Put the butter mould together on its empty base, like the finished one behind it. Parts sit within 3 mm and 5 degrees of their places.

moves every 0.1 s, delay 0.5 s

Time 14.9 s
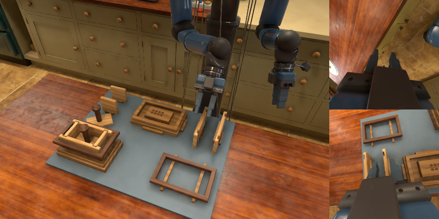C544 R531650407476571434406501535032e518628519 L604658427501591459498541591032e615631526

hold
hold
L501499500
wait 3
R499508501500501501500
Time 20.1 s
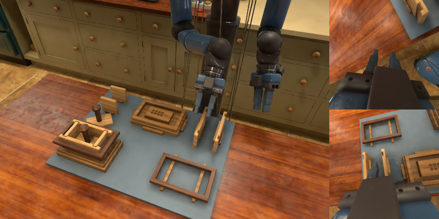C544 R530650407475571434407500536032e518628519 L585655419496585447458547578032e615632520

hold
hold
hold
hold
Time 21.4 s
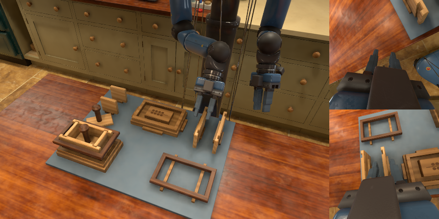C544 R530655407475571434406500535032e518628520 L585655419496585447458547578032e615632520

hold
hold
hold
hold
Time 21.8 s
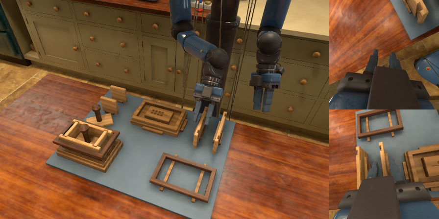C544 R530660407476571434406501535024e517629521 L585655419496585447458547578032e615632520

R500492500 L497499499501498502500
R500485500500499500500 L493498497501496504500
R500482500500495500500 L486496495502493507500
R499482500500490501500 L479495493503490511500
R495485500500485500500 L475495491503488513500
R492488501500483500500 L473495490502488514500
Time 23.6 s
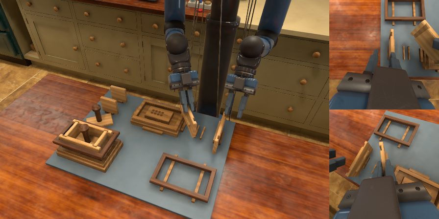C544 R519648410521571432404501472011e509630526 L555649405476576440412509547032e607631505

R482500506500482500500
R482500506500481500500 L500500500
R482500506500481501500
R481501506500482501500
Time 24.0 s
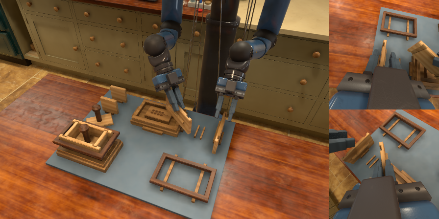C544 R511648412539571441416500446011e504629521 L547650401474567431407500536032e606631505

R482502506501483500500
R484502506501484500500
R488502505500488500500
R492503504500493500500
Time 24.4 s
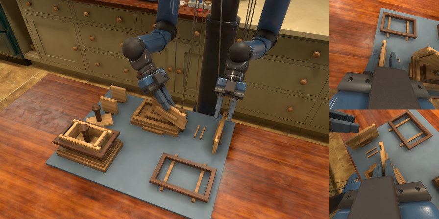C544 R502648414554570454435501424011e498626514 L546650401473567431407500536032e606631506

R497501502500497500500
hold
R500499500
hold
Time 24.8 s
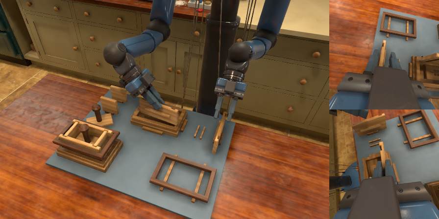C544 R495649417564571471458501409011e491621505 L546650401473567431407500536032e606631506

hold
hold
R500500500
hold
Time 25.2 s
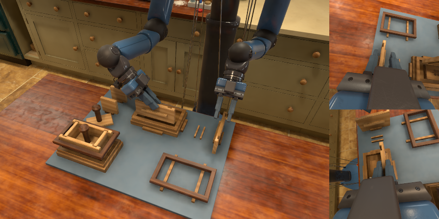C544 R492650418566571475464501407011e489620503 L546650401473567431407500536032e606631506

L500500500
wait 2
R500502500499499501500 L500499500
R500504500
R501507501
R501509501
R500509501
R500507500
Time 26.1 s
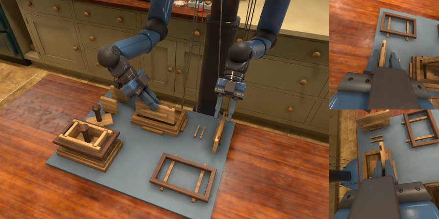C544 R492650418566571475464501407011e489620503 L546650401473567431407500536032e606631505

R500505500
R500503500
hold
hold
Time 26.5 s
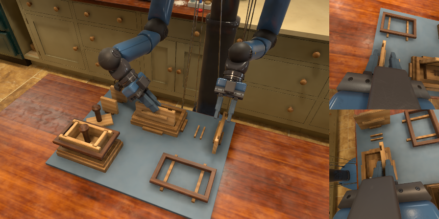C544 R493653418566571475464500407011e489620504 L546650401473567431407500536032e606631505

R500500501500500500513
hold
hold
R500500500
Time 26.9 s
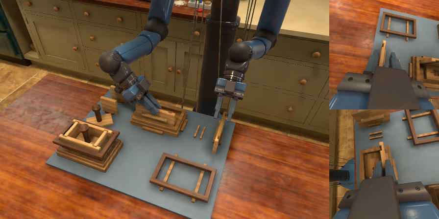C544 R492655417566571475464500407011e489620504 L546650401473567431407500536032e606631505

hold
hold
hold
hold
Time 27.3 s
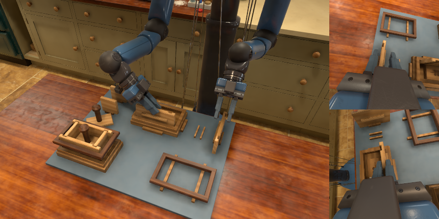C544 R492655418566571475464500407019e489620504 L546650401473567431407500536032e606631505

R500492500 L500505500
R500483500500501500500 L501511501
R499476497500505500500 L501515501
R497473491500509500510 L500515501
R494478479500513500500 L500514501
R490487466500517500500 L500512500500500500468
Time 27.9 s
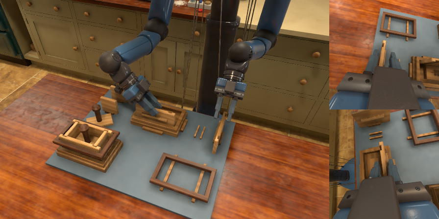C544 R492655418566571475464500407024e489620504 L546650401473567431407500536032e606631505

R487493459500519500500 L500508499
R486496456500519500500 L500504499
R486498458500519500500 L500502500
R487500463499517500500
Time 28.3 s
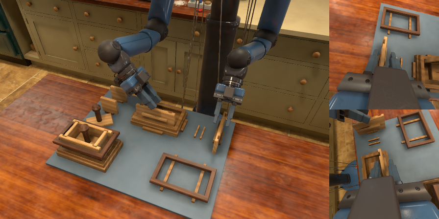C544 R491645414563571468455500411024e489620504 L546657401473567431407500536032e607631507

R491504475499513500500
R495507487500508501500
R498505495500504501500
hold
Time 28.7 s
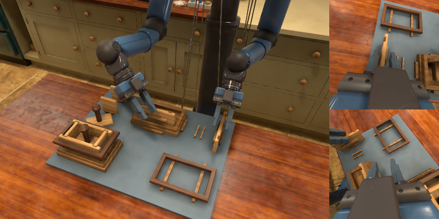C544 R486642396552571452432500427034e488616497 L546660401474567431407500536024e607631507

R500500500
hold
L500498500
L500492500
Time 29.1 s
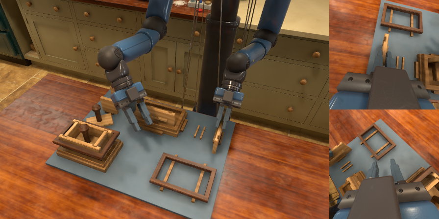C544 R483644386543571445421500439034e488613492 L546660401474567431407500536011e607631507

L500485501500501500500
L499481502500505500500
L496480504500510500500
L492482510500514500500
L488486516500517500500
L485491521500519500500
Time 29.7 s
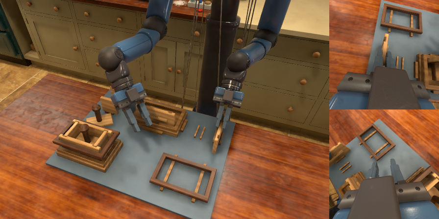C544 R483644386542571444420500439034e488613492 L546659401473567431407500536011e607631507

L484494523500519500500
L483496524500518500500
L483498525500519500500
L482499525500519501500
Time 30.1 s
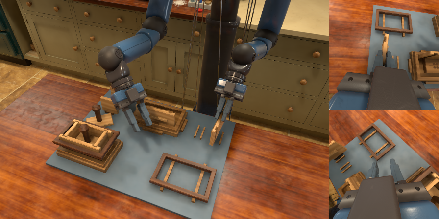C544 R483644386542571444421500439034e488613492 L544650403464567435413500548011e607631507

L481499524500519501500
L480499522500519500500
L479499520500518500500
L477499518500518500500
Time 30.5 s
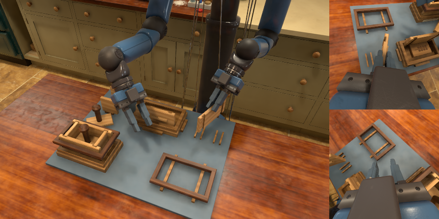C544 R483644386542571444421500439034e488613492 L537648413448567448430500571011e609632508

L476499516500519500500
L476499514500519500500
L475499512500519500500
L474499510500519500500
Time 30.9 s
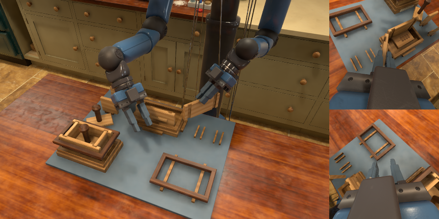C544 R483644386542571444421500439034e488613492 L529647423434567465453500589011e608632508

L473499508500518500500
L473499506500518500500
L473500506500518500500
L474501505500518499500
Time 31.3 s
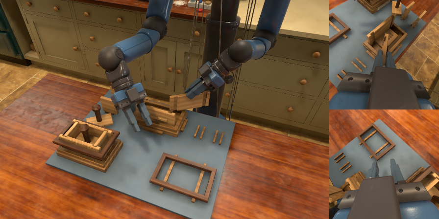C544 R483644386542571444420500439034e488613492 L518647431427567485481500598011e604631502

L477502505500516499500
L483503504500512500500
L490505503500507501500
L496503501500503500500
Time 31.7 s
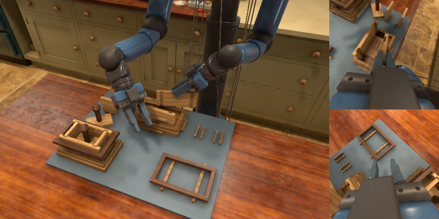C544 R483644386542571444420500439034e488613492 L506647434426567507509500600011e596627492

hold
hold
hold
L500502501
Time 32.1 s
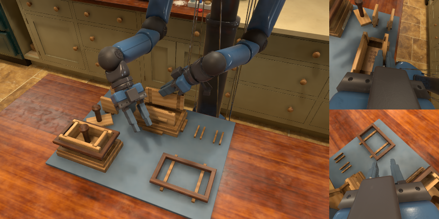C544 R483644386542571444420500439034e488613492 L495648436430567524533500594011e586621483

L501504501
L501507501
L500509500
L500509500
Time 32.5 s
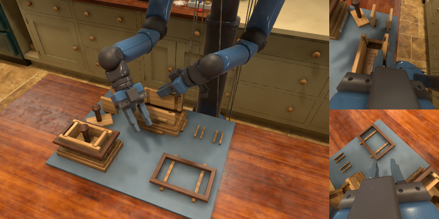C544 R483644386542571444421500439034e488613492 L494649436431567526536500593011e585621482

L500507500
L500505500
hold
L501500500
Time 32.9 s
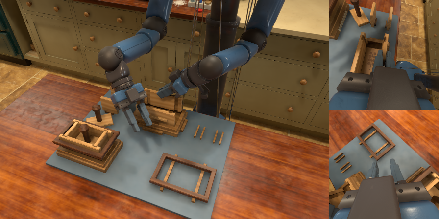C544 R483644386542571444421500439034e488613492 L494651436431567526536500593011e586621482

hold
hold
L500500501
hold
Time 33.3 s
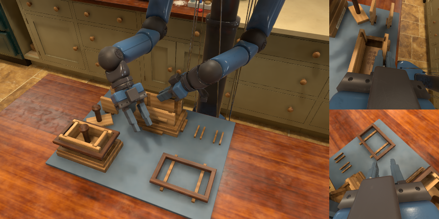C544 R483644386542571444421500439034e488613492 L494655436431567526536500593011e586621482

hold
L500500500501501500513
hold
L500500500500500500500
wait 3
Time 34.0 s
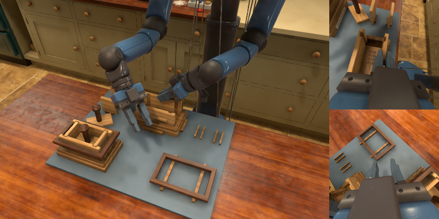C544 R483644386542571444421500439034e488613492 L494655436431567526535500594011e586621483

hold
hold
R501500499500502500500 L500492500
R502501496500506500500 L500485501
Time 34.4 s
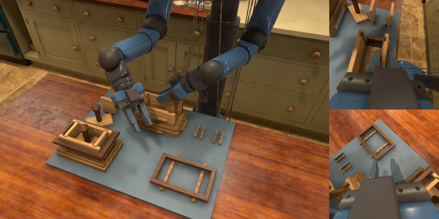C544 R483644386542571444421500439034e488613492 L494655436431567527536499593024e586621482

R504504492500510500500 L502484501
R505506489499514500500 L506487503500500500508
R506507488499516500500 L516489507
R507509487500518500500 L527490513
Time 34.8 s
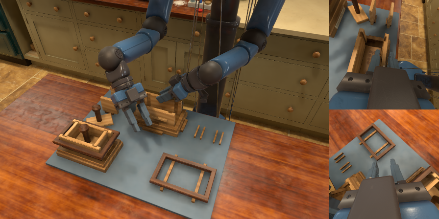C544 R483644386542571444421500439034e488613492 L494655436431567527536499593024e586621482

R507509486500518500500 L537490519
R507509487500518500500 L544489522
R507509488500518500500 L545490522
R506509488500518500500 L541493521
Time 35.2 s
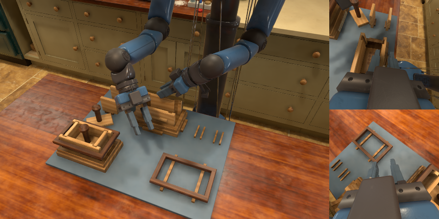C544 R484646383534571438413500452034e491615494 L495649437431567527536500593024e586621483

R506509487500518500500 L529499515
R506509487500518500500 L517503508
R506510488500518500500 L507504503
R506511488500518500500
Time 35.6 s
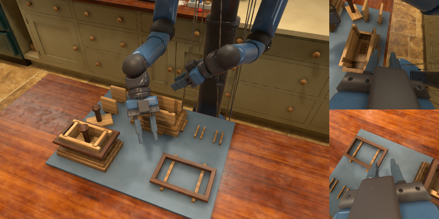C544 R487650377516571432403500477034e497616494 L511644444431567526535500593032e596627492

R505511489500517500500
R504511492500515500500
R503509496500511500500
R502507498500507500500
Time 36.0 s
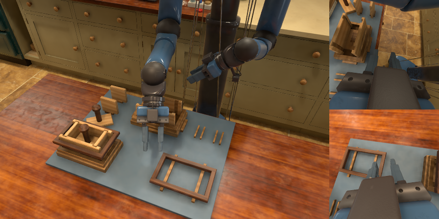C544 R490654371497571430400500504034e502615492 L524643451430567527536500593032e604630500

R500504500 L500499501
hold
hold
hold
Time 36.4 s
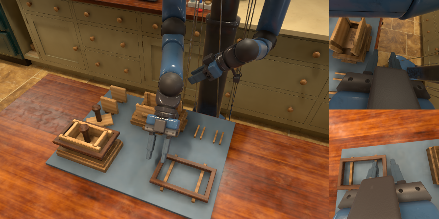C544 R493659366479571433404500529034e507611486 L524644451431567527536500593032e604630500

R501507500
R501514500499501500500
R501518500
R500519501500500500466
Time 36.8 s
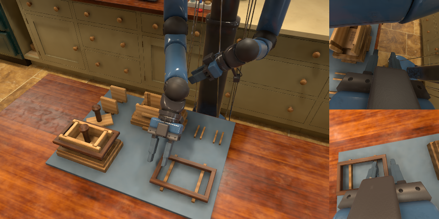C544 R493661366475571434406500535034e508610484 L524643452431567527536500593032e604630501

R500514501
R500507500
R500502500
hold
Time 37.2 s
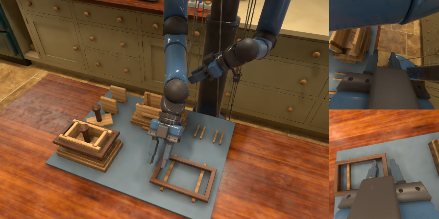C544 R493664366475571434407500536034e509609484 L524643452431567527536500593032e604630501

hold
hold
hold
hold
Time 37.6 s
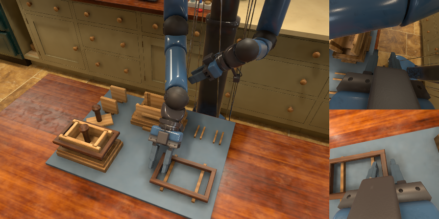C544 R493671366475571434407500536030e509608482 L524643451431567527536500593032e604630501

R500492500
R500483501
R499472504
R497464511
R493464524
R489471537
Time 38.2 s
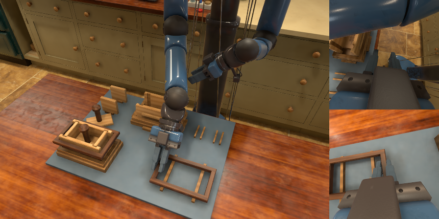C544 R493671366475571434407500536013e509608482 L524643452431567527536500593032e604630501

R486480545
R485486549
R485489550
R485491550
